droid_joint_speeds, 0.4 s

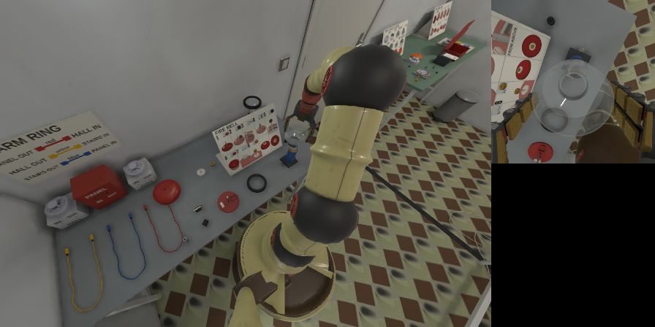R joints 41 7 28 93 1 53 -164, 443 -355 273, 0 1 -100, -84 -54 -1, 108. Torso joints 255. Base. Camera 37 155 933, 47 -25 -85, -46 -89 0

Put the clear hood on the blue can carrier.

[0.05, 0.09, 0.00, -0.07, -0.02, -0.02, -0.15, 0.24, 0.000, 0.000, 0.000, 0.000]
